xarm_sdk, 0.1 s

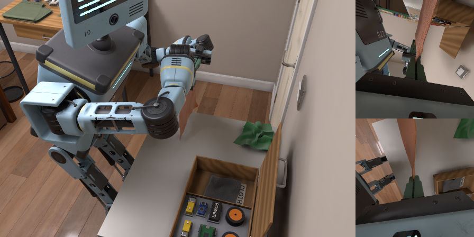R 353 77 257, 0 0 -100, 100 0 0, 2. L 353 293 262, 0 -100 0, 100 0 0, 2. Base. Camera 642 -878 1096, -22 69 -69, 96 29 -2
right.set_servo_cartesian([352.5, 77.0, 256.6, -179.8, 0.0, 90.3])
right.set_gripper_position(15)
left.set_servo_cartesian([352.8, 293.1, 262.0, 121.9, 89.7, 32.1])
left.set_gripper_position(15)
base.move(0.0, 0.0, 0.0)

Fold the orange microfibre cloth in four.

right.set_servo_cartesian([358.8, 73.5, 247.6, -179.6, -0.5, 90.3])
right.set_gripper_position(0)
left.set_servo_cartesian([359.4, 291.9, 250.9, -76.9, 88.8, 193.4])
left.set_gripper_position(0)
base.move(0.0, 0.1, 0.0)
